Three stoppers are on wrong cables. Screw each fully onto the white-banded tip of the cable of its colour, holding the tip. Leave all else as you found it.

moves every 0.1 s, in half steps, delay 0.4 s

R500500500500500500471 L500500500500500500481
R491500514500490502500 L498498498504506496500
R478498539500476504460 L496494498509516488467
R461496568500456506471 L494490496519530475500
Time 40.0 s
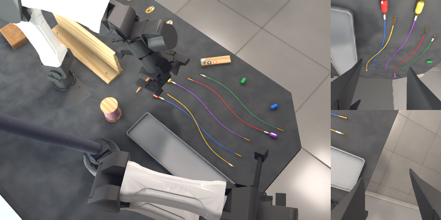C563 R535741314531592524594473481075 L478741392543587474564491576075

R449494593498440508500 L494486494526542465500
R439496609497428510500 L494484492530550460500
R438500615495424510500 L494480492534552456500
R436504617493424510500 L492478490536550454500
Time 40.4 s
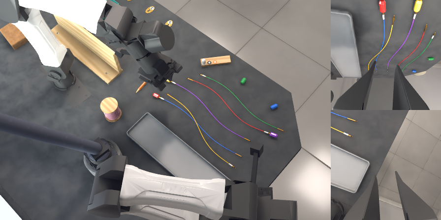C563 R531741321526592529597475494018 L477741392546585475570482569026

R436506617490428508500 L492478492538548454500
R432510620490434506500 L492478492538546454500
R430516622490442506500 L492478490540546452500
R428524622488450505500 L492476490542542450500
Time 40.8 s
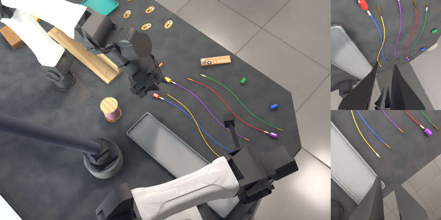C563 R520740342504594534590482540018 L475737390560576474578451538026

R430532622488458503500 L490476491542540450500
R430538620488466503500 L490476491541536448500
R432540620488474501500 L490474491543534448500
R434542617488480501500 L490476493540528452500
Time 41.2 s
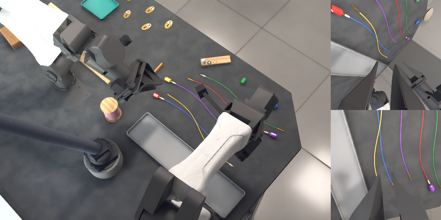C563 R506744369486596525565490575018 L473733388575560472561421495026

R438546615488484499500 L490480493534520460500
R445544603488488499500 L492486494523512473500
R456538580490492499500
R471528552
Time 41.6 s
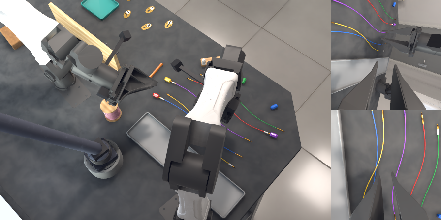C563 R495750388482597517553495585018 L471729387584545469534412466026

R485516525496498500500
hold
hold
R498502500
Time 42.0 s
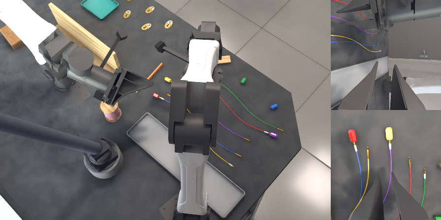C563 R486757405482598511548499588018 L470728386587538468522413456026

R490504508500500502500
R485508515500500504500
R477516523502498506500
R473522525502498506500
R479522521502498506500
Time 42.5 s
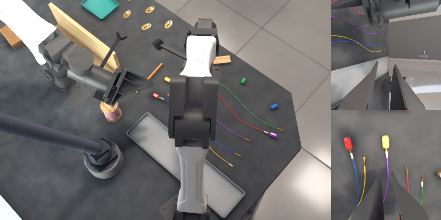C563 R485757406481598510547500588018 L470728386587538468522413456026

R487518513
hold
hold
R498502502
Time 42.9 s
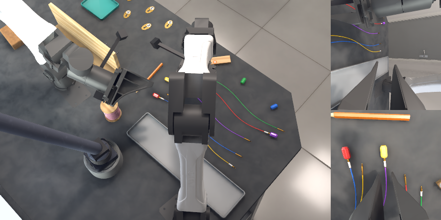C563 R481761410478597511546500589018 L470728386587538468522413456026

hold
hold
R492502498
R488502497
R490502497
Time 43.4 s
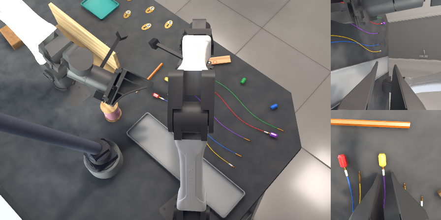C563 R481762411478597511546500589018 L470728386587538468522413456026

R494502500
R498508502
R498514502
R498514500
hold
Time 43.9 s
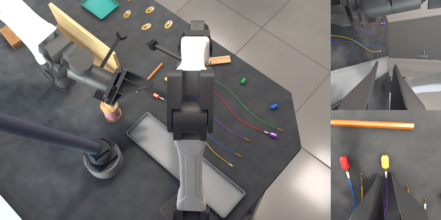C563 R479763410477597511546501589018 L470728386587538468522413456026

hold
R498508500500500500481
R498506500
hold
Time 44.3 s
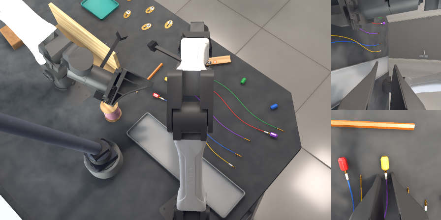C563 R479764410477597512546500589018 L470728386587538468522413456026

hold
hold
R500496496
R500482494
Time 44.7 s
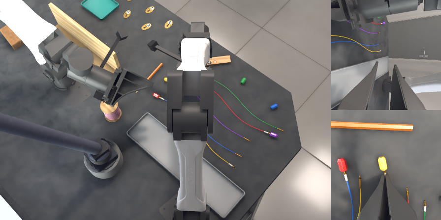C563 R479764411477596513546499589002 L470728386587538468522413456026

R503458490498498504500
R511438483502496508500
R520424467505490518500
R534418452507488528500 L502496504
R541414444512486533500 L513498513
R541418442516488533500 L523502523502502500500
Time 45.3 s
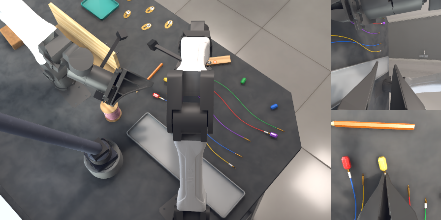C563 R480759409475596512545501589002 L470728386587538468522413456026

R535428448517490529500 L536508536502502502500
R528444461515494523500 L544512544502500504500
R515466475509496516500 L544512542502500504500
L536506532
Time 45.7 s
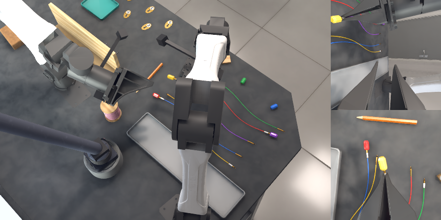C563 R487743399456589515537503593002 L472728388587538469522413456026

L523502519
L510498507500500500500
hold
L502496498
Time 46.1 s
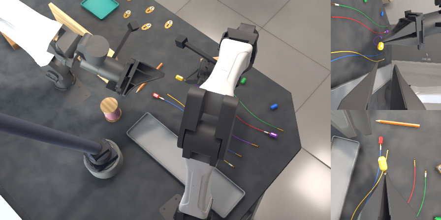C563 R491736394447582519534500594002 L479731396586542469525415454026

L502500498
L508504496
L514506493502498498500
L520508491502496496500
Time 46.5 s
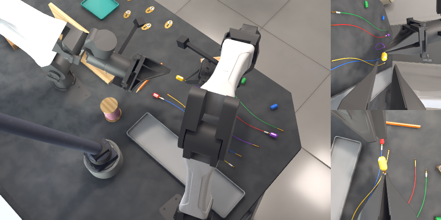C563 R491736394447582519535500594002 L480731397586541469525415455026

L524510491502494494500
L526512491
L526512491
L524510493
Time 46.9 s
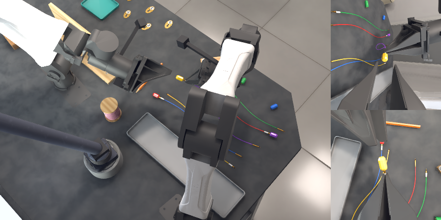C563 R491736394447582519535500594002 L482732396586542470525415454026

L522506495
L516502497
hold
hold
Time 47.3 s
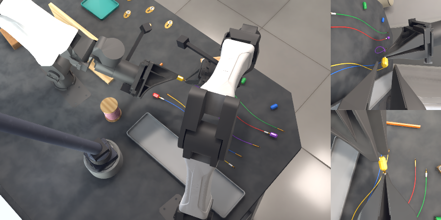C563 R491736394447582519535500594002 L486734394587541472525415454026

hold
L502496498498500498483
hold
hold
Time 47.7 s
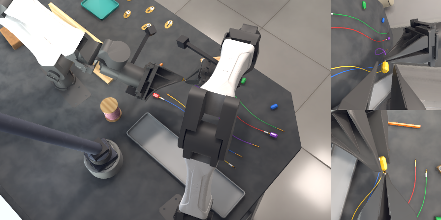C563 R491736394447582519535500594002 L488736394587541472525415454026

L504494498500500498497
hold
L502494500498500498497
L502494500476490505497
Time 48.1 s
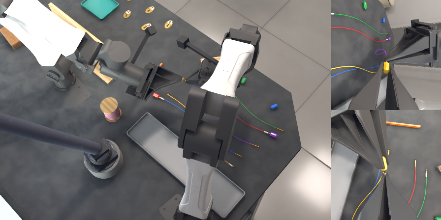C563 R491736394447582519534500594002 L488736394587541473526415454011

L502494500435470517497
L502496502399454529497
L500498502384446534497
L500498500382444536500
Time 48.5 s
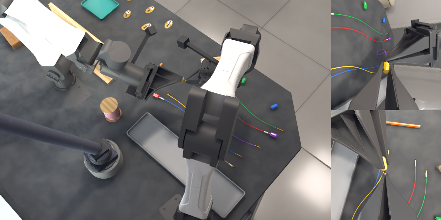C563 R491736394447582519534500594002 L488736394587541472527414458011

L500498502382444536500
L500500502380444536500
L500500502382444536500
L498502504380444538497
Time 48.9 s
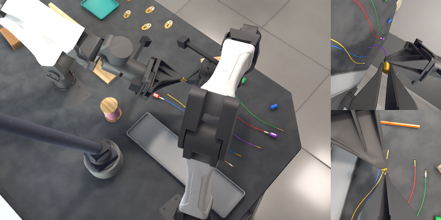C563 R491736394447582519535500594002 L489736394587540472548418532011

L498502504380444538497
L498502504380444540500
L498502504382444540500
L498504504382444540500
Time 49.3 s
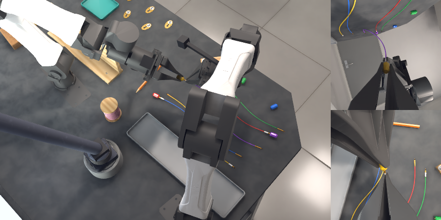C563 R491736394447582519534500594002 L489736394588539472538480590011

L498504504382444538500
R498498498500500500500 L500504502382444538500
L500504502382446538500
L500504502380446540500
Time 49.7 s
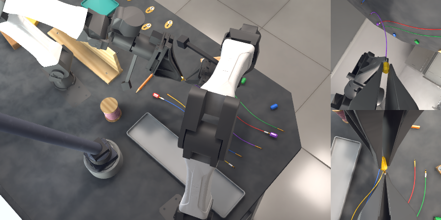C563 R491736394447582520534500594002 L489735394588539472500558582011

L500502502380446538500
L500502502403454531500
L500502504445474519500
hold
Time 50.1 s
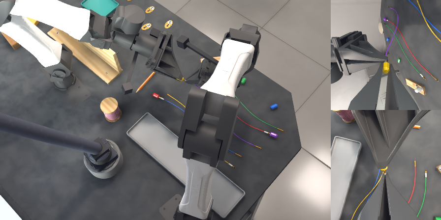C563 R491736394447582520534500594002 L489735394588539472463592513011

hold
L500502500500498500508
hold
hold
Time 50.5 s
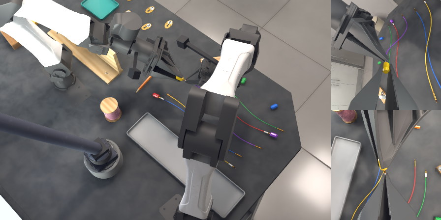C563 R491736394447582520534500594002 L489735394587540472452581466011

hold
L500500502506502498517
L500500500541520488500
L500500498583538474500
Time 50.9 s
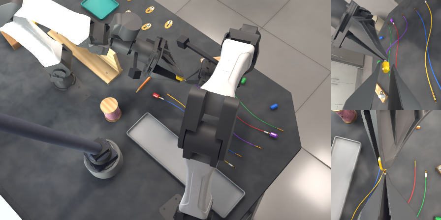C563 R491736394447582520534500594002 L489736394587540473452581466019

L500498498610550466500
L500500498620554464500
L500502500620554464500
L500502500620554464500
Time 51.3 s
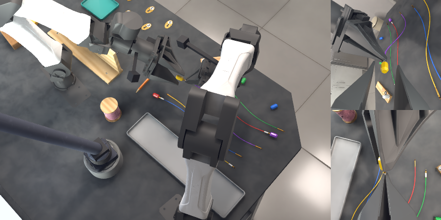C563 R491736394447582520534500594002 L489736394588540472457590492036

L500502500620554464500
L502500500620554464500
L500500500620554464500
L500500502618554464500
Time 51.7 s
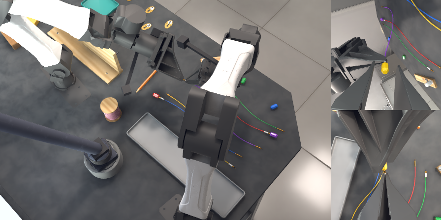C563 R491736394447582520534500594002 L489736393588540473494565576036

L500502502618554464500
L500502502620554464500
L500500504620554464500
L500496504620556462500
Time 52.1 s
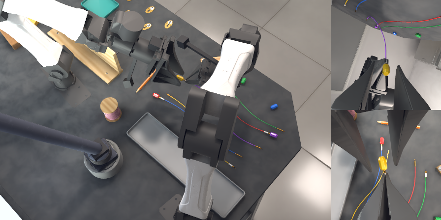C563 R491736394447582520534500594002 L489736393588540473530501596036

L500496502618556462500
L502496502618554460500
L502496502618554460500
L502498502612552464473
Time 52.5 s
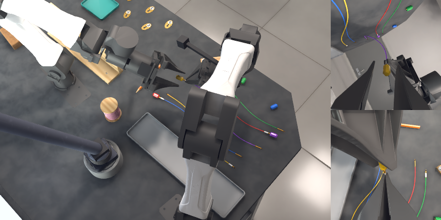C563 R491736394447582520534500594002 L489736394587541473549430551036

L500498500575534476500
L500498498535516488500
hold
L500502500502500500496
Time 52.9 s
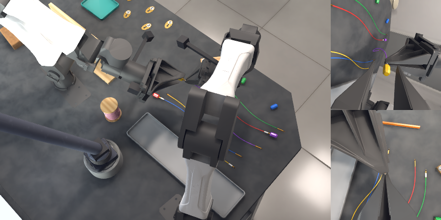C563 R491736394447582520534500594002 L489736394587541473530412463018

hold
L500500502494496502500
L500500502459480512500
L500500502417462526500
L498500502390448534500
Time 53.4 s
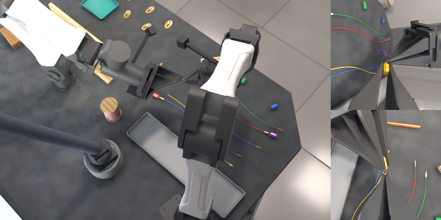C563 R491736394447582519534500594002 L489736394587540472525414455011

L498500500382444536500
L498500500380444538500
L498500498380446538500
L498500498382446538500
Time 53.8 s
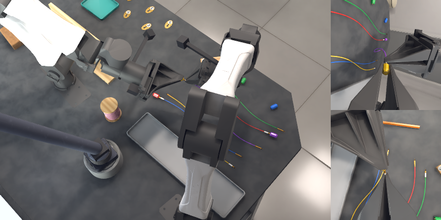C563 R491736394447582520534500594002 L489736394587540472542409501011

L498498498382444538500
L500498500382444538500
L500498500380444538500
L500498500380444538500
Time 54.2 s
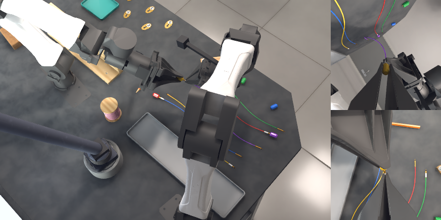C563 R491736394447582520534500594002 L489736394587540472545452575011

L500498502382446536500
L502500502382446536500
L502500502382446536500
L502500504382444538500
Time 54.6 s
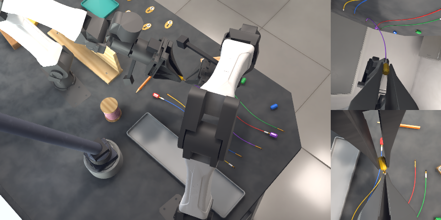C563 R491736394446582520534500594002 L488736393587540472510541591011

L502500504382444538500
L500500502382444538500
L500500502388448534500
L500500504423464524500
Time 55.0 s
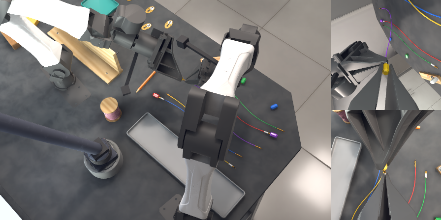C563 R491736394447582520534500594002 L489735393587540472474586543011

hold
hold
hold
L500502500500498500510
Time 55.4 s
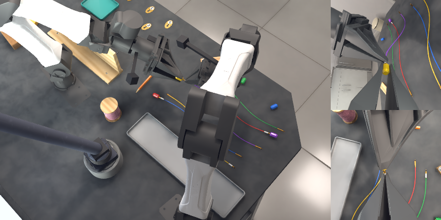C563 R491736394446582520534500594002 L489735394587540472452582467011

L500502502500498500508
hold
hold
L502500500522510493517
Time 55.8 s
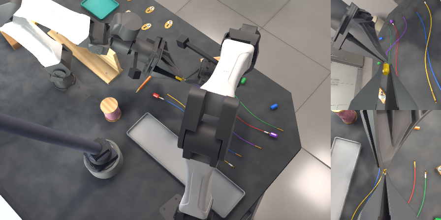C563 R491736394446582520534500594002 L489735394587540472452581466019

L502500500563530481500
L502500498599546469500
L500502498616554464500
L498502500620554464500
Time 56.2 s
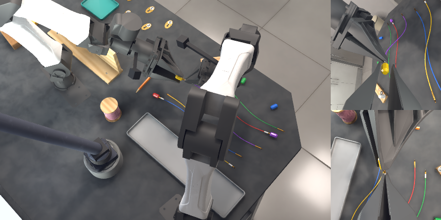C563 R491736394446582520534500594002 L489735394587540473453583470032

L498500500620554464500
L498500500620554464500
L500502502618554464500
L500502502618554464500
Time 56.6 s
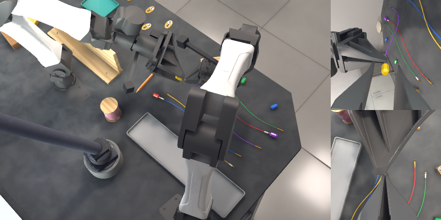C563 R491736394446582520534500594002 L489736393587540472474586543036

L500502502620556464500
L500500502620554464500
L500500502620554464500
L500502502620554464500
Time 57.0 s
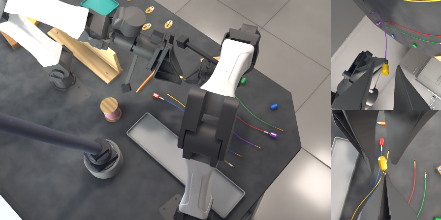C563 R491736394446582520534500594002 L489736393587540472521521596036

L500500502620556464500
L502496502620556462500
L502496502618556462500
L502496502616554460500
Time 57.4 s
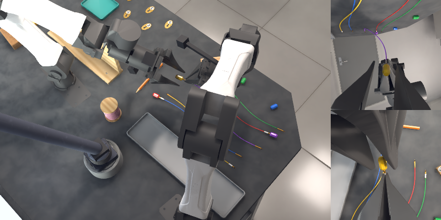C563 R491736394446582520534500594002 L489736394587541473548444568036

L502496502616554462500
L502496500595544469473
L502498498555526481500
hold
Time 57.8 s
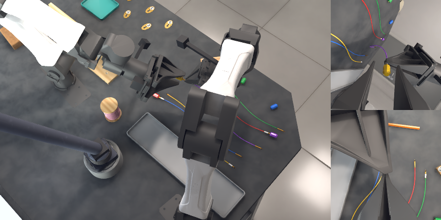C563 R491736394446582520534500594002 L489736394587541473540409490036

L500500500504502498496
hold
hold
L500500500476490507500
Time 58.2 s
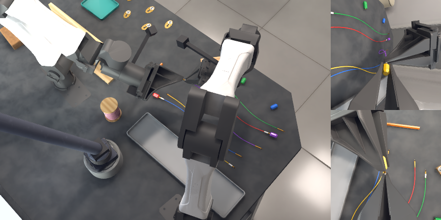C563 R491736394447582520534500594002 L489736394587541473525415454011

L500500500437470519500
L498500500401454531500
L498500502386446536500
L498500500382444538500
L498500500380444538500
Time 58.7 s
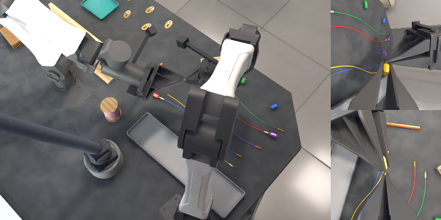C563 R491736394447582520534500594002 L489736394587540472532410471011

L498500500380444538500
L498500500380444538500
L498500500380444538500
L498500500382444540500
